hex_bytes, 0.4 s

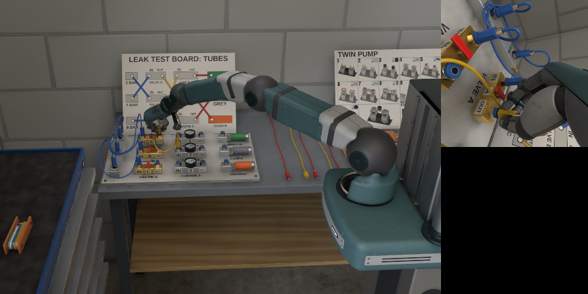R -212 924 1655, 10 86 50, -98 1 19, 6, tips 16 35 124, 24 56 125, 6 57 125. Base. Camera 1797, 0 52 86, 100 0 0

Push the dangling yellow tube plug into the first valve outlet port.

82B80B83A800800800FFF7FE8177F37FC7F38007F97EB7F5800800800
